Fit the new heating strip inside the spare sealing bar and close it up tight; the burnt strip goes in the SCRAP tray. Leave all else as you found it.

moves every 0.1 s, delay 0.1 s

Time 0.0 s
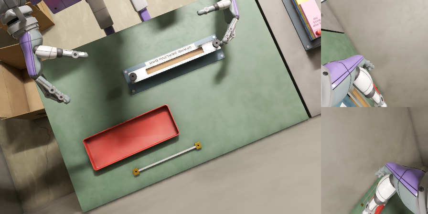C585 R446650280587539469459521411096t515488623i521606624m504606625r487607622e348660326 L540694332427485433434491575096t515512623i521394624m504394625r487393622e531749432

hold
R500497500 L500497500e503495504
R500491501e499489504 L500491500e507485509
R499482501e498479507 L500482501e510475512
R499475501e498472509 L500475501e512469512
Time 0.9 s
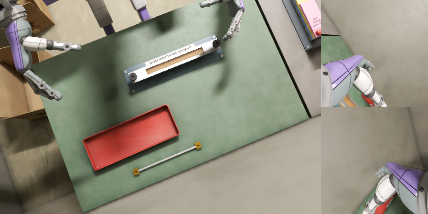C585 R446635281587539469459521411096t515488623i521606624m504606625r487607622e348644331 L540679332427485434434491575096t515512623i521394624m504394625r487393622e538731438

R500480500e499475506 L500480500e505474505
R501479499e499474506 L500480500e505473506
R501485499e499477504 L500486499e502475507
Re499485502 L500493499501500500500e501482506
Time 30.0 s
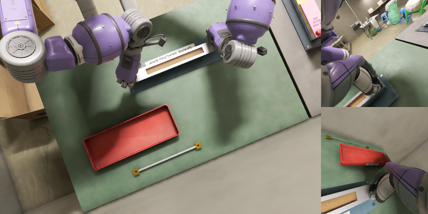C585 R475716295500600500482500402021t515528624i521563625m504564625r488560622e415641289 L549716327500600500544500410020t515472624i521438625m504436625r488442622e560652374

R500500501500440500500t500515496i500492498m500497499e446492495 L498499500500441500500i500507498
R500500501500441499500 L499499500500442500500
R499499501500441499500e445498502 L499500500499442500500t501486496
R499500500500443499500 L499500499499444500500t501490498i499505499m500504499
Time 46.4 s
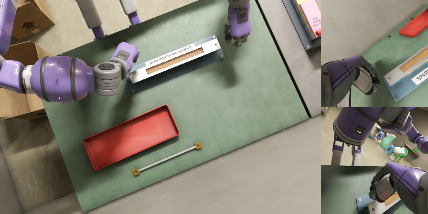C585 R469710308500600500546500589020t515529624i521563625m504565625r487560622e387648286 L558710330500600501480499598020t515470624i520436625m504435625r488440622e560662429

R496503509500539500500e470483509 L510501504499538500500
R496506509500538500500e478478510 L508502505499538500500
R496508510500535500500 L507501504500538500500
R495515512501530500500e494484506 L507503504500538499500
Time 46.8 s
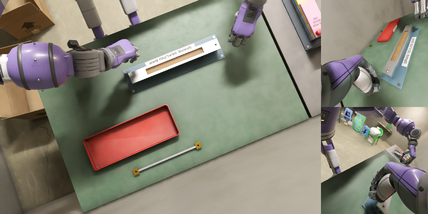C585 R467711312499600499586501552020t515529624i521563625m504565625r487560622e378639290 L562710332500600500533500594019t515470624i520436625m504435625r488440622e561661426

R496526511501520499500e498505499 L507504503500538500500
R498537507 L507504503500538500500
R499537503 L508509503500534500500
R500527500 L511517504500528499500
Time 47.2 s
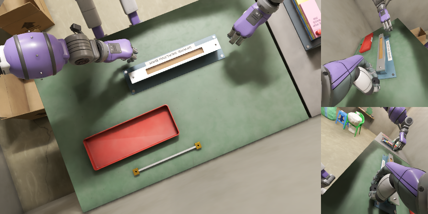C585 R465723316500600500595500531020t515529624i521563625m504565625r487560622e379644288 L565711334499600500577500564019t515470624i520436625m504435625r488440622e564656414

R500514500 L510528505500518499500
L505537503
L502535501i500507497m500505498
L501525500t501491498i500505499
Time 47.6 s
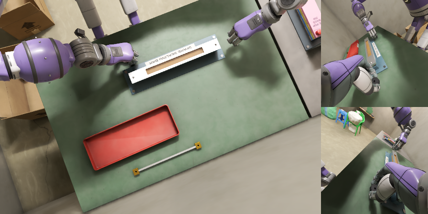C585 R465729316500600500595500531020t515529624i521563625m504565625r487560622e379647288 L568724335500600500588500547019t515470624i520436625m504435625r488440622e565658408

L500513500500500500500i500506498
Li500505499m500504499
hold
hold
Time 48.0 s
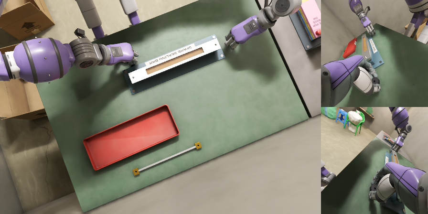C585 R465728316500600500595500531020t515529624i521563625m504565625r487560622e379647288 L568728335500600500588500547020t516471624i521436625m504435625r488440622e565658407

Rt502511497 L500500500t500491498
R500499500t501505499i500496499m500498499 L500499500t500496499i500502499m500502499
Rt500499500i500501500m500501500 Lt500501500i500499500m500500499
R500498500r500501500 L500498500t500501500m500499500r500499500
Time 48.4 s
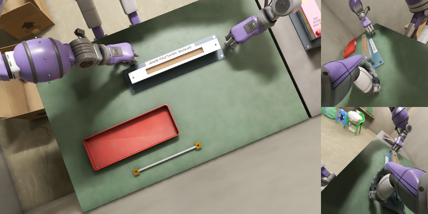C585 R465728316500600500595500531020t515529624i521563625m504565625r487560622e379647288 L568728335500600500588500547021t516471624i521436625m503435625r488440622e565658407

R500495500t500499500i500502500m500502500r500502500 L500495500t500502500i500498500m500498500r500498500
R500490500t500498500i500502500m500503500r500503500 L500490500t500502500i500498500m500497500r500497500
R500482500t500496500i500504500m500504500r500505500 L500482500t500504500i500496500m500496500r500495500
R500476500t500493500i500509500m500507500r500513500 L500476500t500507500i500493500m500493500r500487500
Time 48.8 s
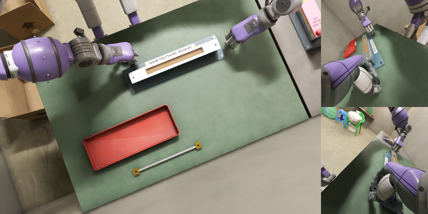C585 R465725316500600500595500531025t515527624i521565625m504568625r487562622e378644289 L568726335500600500588500547026t516474624i521433625m503432625r488438622e565658408

R500478501m500505500r500512500e497484505 L500478500i500493500
R500484500 L500484500
R500492500 L500492500
hold
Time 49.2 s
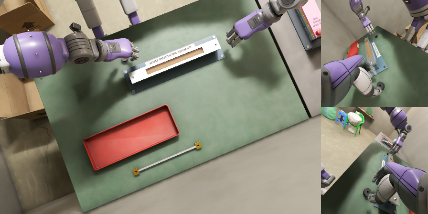C585 R465717316500600500595500531038t515521624i521574625m504574625r487574622e377639290 L568717335500600500588500547038t515480624i521426625m503426625r488426622e565657410

Lm501500500
hold
hold
Lt499504501i499495501m500504498r500501499
Lt499513502i498485502m500519487r500514494
